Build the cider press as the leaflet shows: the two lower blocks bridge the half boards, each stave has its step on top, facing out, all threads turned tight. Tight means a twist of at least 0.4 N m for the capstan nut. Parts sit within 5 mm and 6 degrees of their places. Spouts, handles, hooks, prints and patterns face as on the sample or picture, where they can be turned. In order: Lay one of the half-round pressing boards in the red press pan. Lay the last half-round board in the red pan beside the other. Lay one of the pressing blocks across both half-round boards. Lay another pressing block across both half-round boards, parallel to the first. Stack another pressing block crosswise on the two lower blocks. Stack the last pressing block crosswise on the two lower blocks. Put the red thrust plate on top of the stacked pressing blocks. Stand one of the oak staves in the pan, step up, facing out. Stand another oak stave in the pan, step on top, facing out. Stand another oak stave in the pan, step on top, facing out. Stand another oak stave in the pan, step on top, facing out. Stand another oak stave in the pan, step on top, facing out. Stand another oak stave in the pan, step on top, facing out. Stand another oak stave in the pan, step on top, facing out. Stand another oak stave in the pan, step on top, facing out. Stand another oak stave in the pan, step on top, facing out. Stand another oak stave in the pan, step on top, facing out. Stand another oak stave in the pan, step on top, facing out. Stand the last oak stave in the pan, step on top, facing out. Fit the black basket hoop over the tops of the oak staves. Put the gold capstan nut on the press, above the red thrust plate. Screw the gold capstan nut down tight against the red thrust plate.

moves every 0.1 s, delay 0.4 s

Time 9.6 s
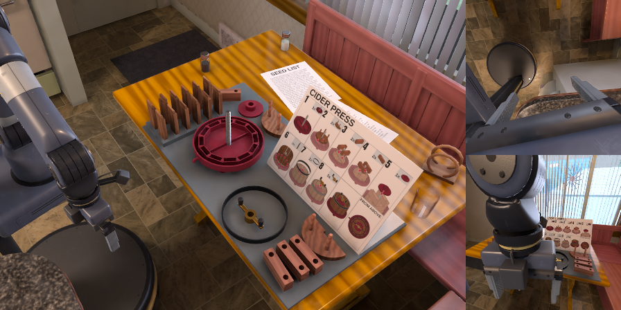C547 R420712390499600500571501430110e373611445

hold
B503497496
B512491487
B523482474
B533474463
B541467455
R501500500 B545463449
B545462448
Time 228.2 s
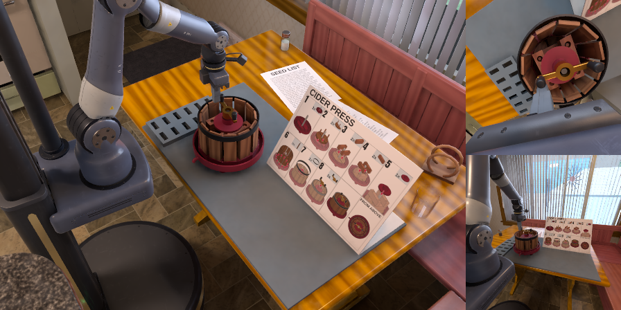C547 R485728524500600499545499411000e435614486

R506499452500485499500
R487500453500485499500
R469500463500486500500
R458500477500486500500
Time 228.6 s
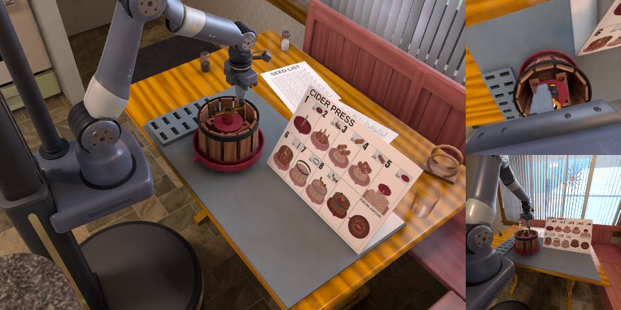C547 R504728521499600500563500423000e446619487

R453500495499486500500
R453500513499487500500
R464500530500488500500
R478500540500488500500
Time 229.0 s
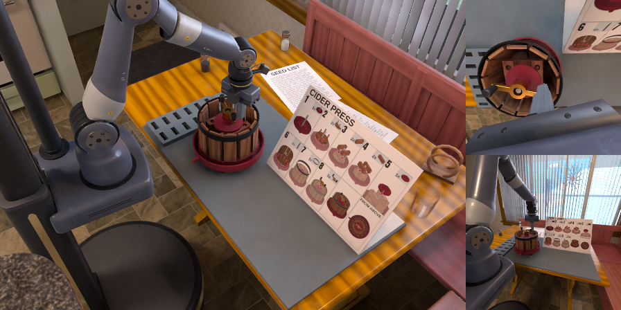C547 R498729501499600500580501441000e438613476

R495500542500489501500
R507500537500489501500
R513500526501490500500
R513500515501492500500
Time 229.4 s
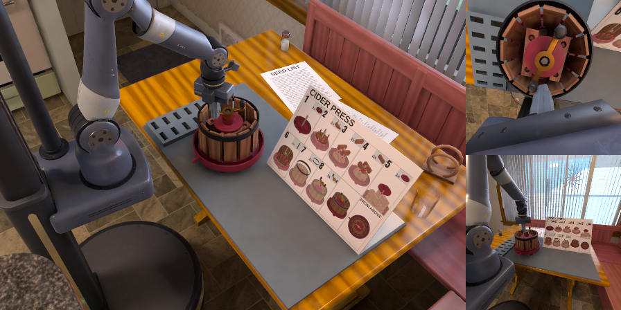C547 R482729507500600500590500456000e430611477

R513500501501493500500
R513500489500493500500
R515499479500494500500
R516499477500496500500
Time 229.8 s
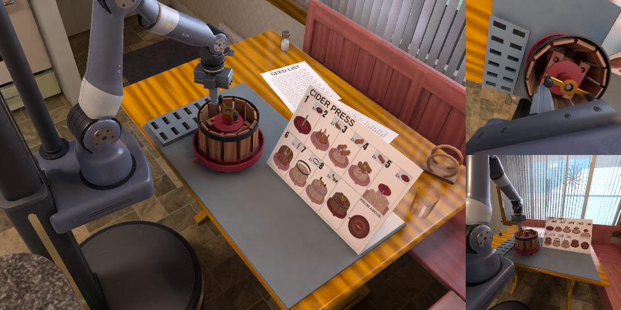C547 R483729522500600499596500471000e433613485

R514499481500497500500
R509500487
R504500494
hold
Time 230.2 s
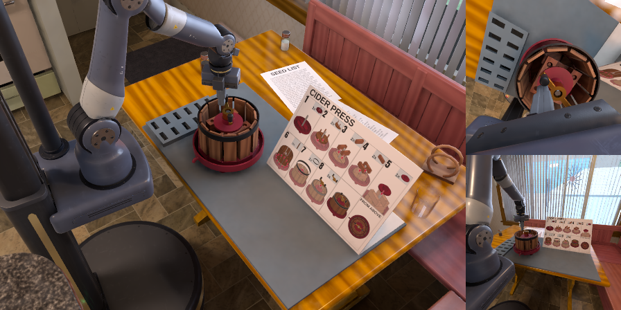C547 R489729519499600499598501481000e437614484

R500499499
hold
hold
hold
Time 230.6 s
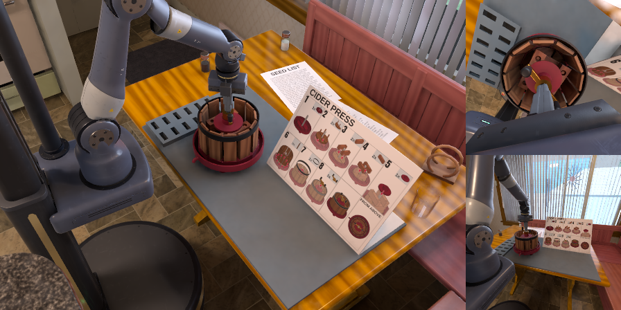C547 R493729513499600500599501484000e439615482

R500500500500500500540
R500500500500500500540
R499500499500500500540
R499499499500500500539
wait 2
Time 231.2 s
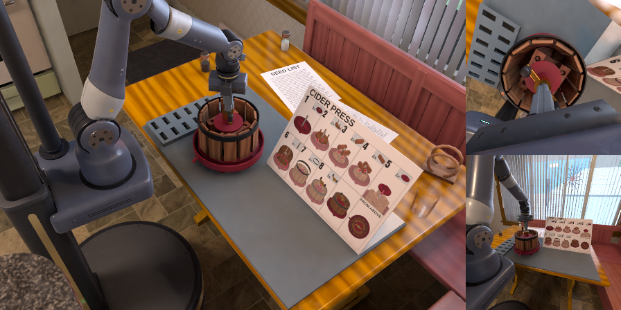C547 R493729514499600499599501484008e439615482

hold
hold
R500501499501502500500
R500504499500506499500
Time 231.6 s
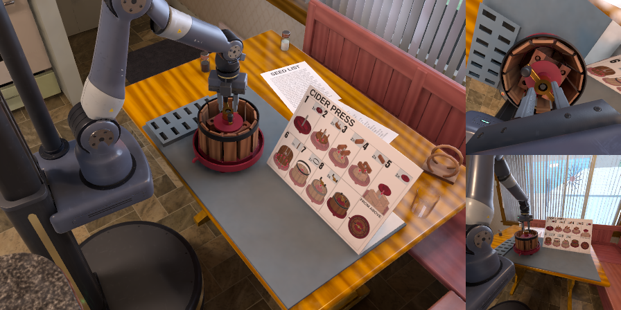C547 R493729513499600499599501484039e438615482

R499508499500506499500
R499513500500503500500
R500513499
R500509499
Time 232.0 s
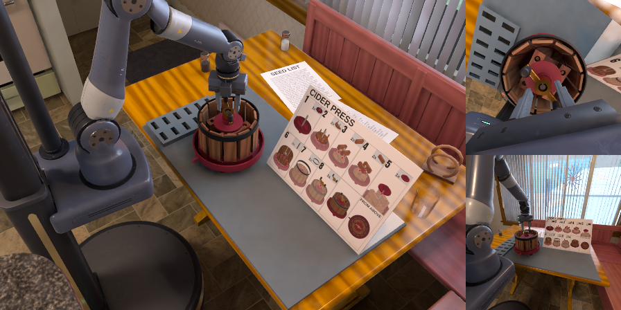C547 R493729513499600500598501481047e439615482

R499505499
hold
hold
R500499500
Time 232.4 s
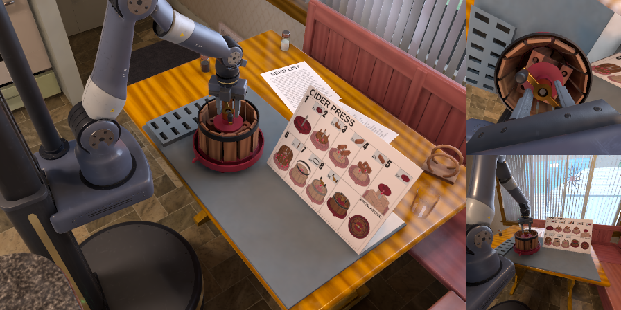C547 R493735513500600499597500477047e441616484

hold
hold
R500499499500500500477
hold
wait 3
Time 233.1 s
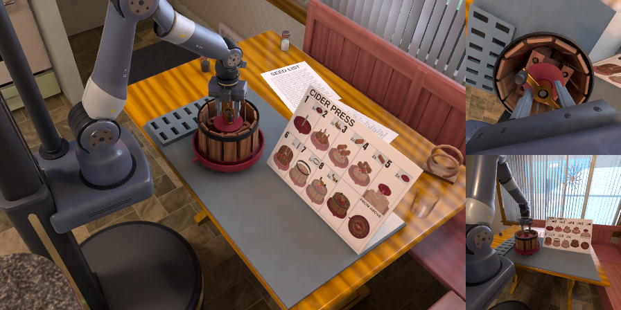C547 R493735513500600499597500477047e442617484

hold
hold
hold
R500500499500511500500
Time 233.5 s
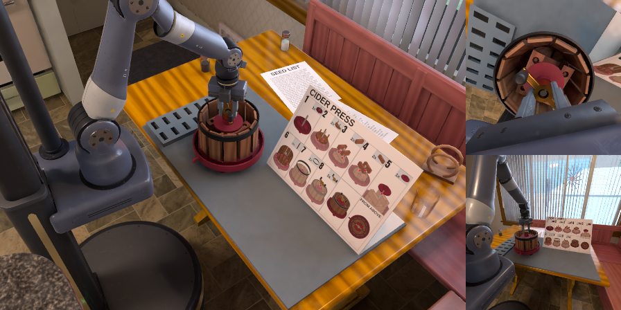C547 R493735513499600499597500477033e442617484

R501500499500523500500
R501500499500532500500
R501500499500537500500
R501500499501537500500
R501500499501534500500
R501500499501530500500
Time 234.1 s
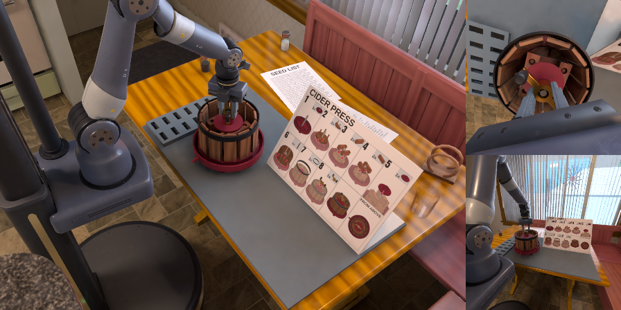C547 R493735513499600499590500456033e442617484

R501500499501527500500
R501500499501522500500
R501500499501520500500
R501500499501519500500
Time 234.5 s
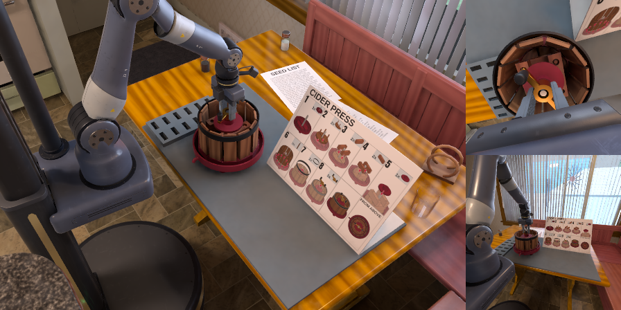C547 R493735513499600499556500417033e442617484

R501500499501519500500
R501500499501518500500
R501500499501519500500
R501500499501519500500
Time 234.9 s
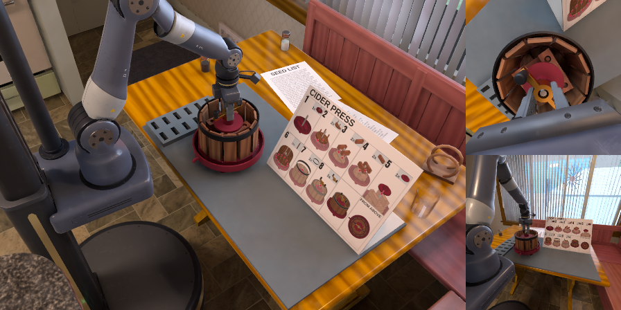C547 R493735513499600500526500403033e442617484

R501500499501519500500
R501500499501519500500
R501500499501518500500
R501500499501518500500
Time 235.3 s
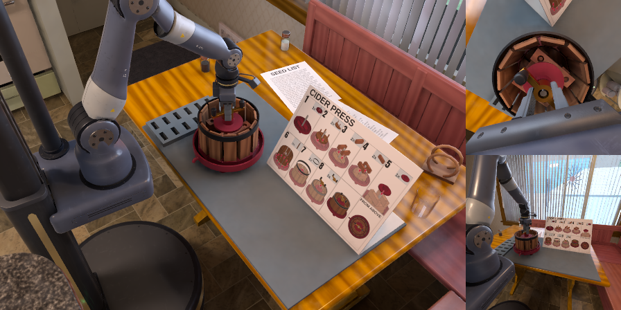C547 R493735513499600500498500400033e442617484

R501500499501519500500
R501500499501520500500
R500500499500499500500
hold
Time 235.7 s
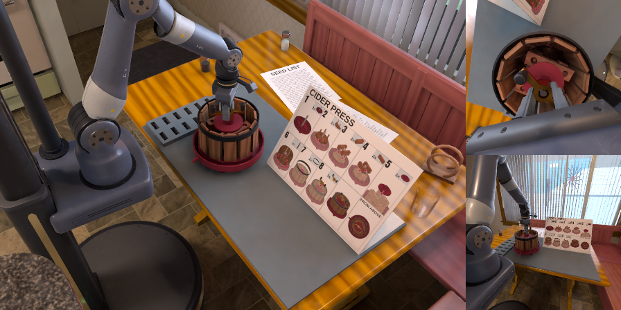C547 R493735513499600500471499404033e442617484

hold
hold
hold
R500500499500510500500
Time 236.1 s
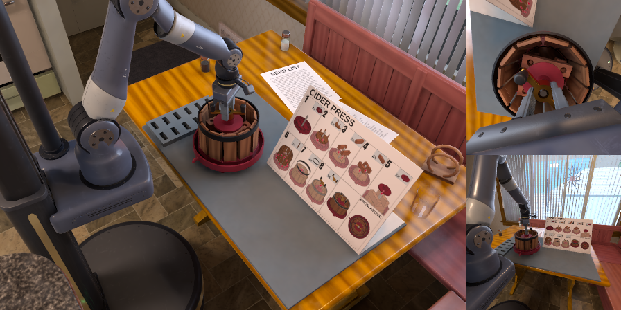C547 R493735513499600500461499408033e442617484

R500500499500518500500
R500500499500515500500
hold
hold
R500500499500503500514
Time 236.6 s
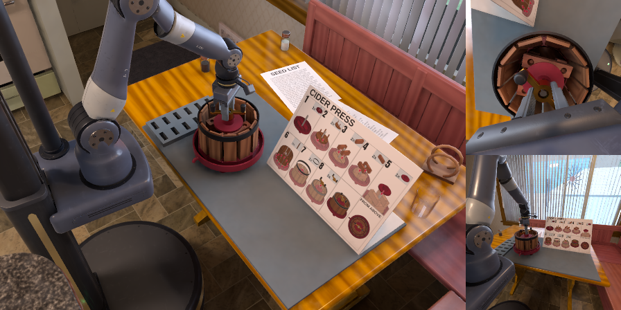C547 R493735513499600500457499410033e442617484

hold
hold
hold
hold
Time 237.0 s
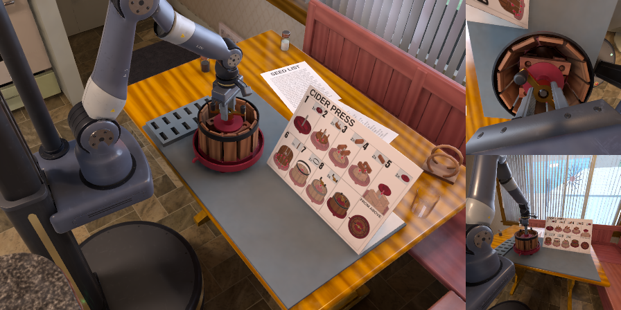C547 R493735513499600500448499415034e442617484

hold
R500493499
R500485499
R499475499
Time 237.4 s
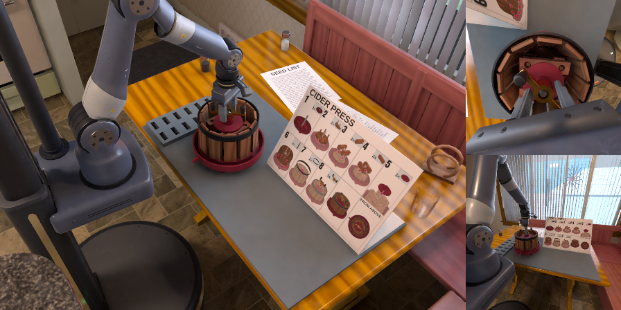C547 R493735513499600500446499416047e442617484

R498466499
R495460497
R492460495
R490466494
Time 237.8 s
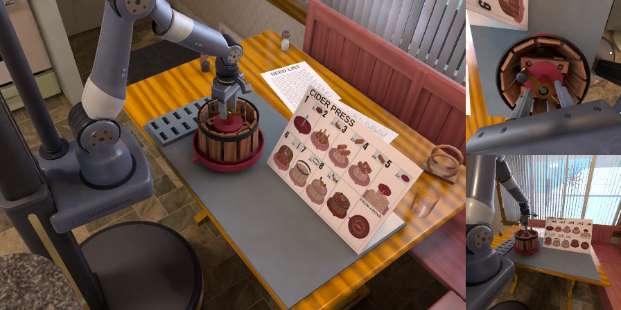C547 R493731513499600499446499416047e440616483

R490474494
R492483495
R495491496
R497496497
